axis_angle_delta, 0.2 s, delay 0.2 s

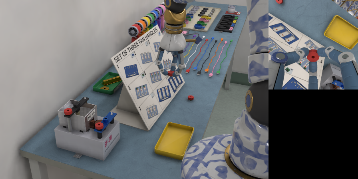R 450 -266 206, 0 0 -100, -20 98 0, 21, tips 0 -18 147, 16 9 146, -17 9 146. Base. Camera -33 666 714, 50 -72 -49, -82 -57 0

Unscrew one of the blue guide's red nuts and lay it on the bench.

position: -4.1 -9.9 0.0; rotation: -0.02 0.01 -1.00 32.5; gripper: 0.6; thumb: 0.0 0.7 -0.3; index: -0.7 -0.4 -0.4; middle: 0.7 -0.5 -0.4
base: 0.0 0.0 0.0
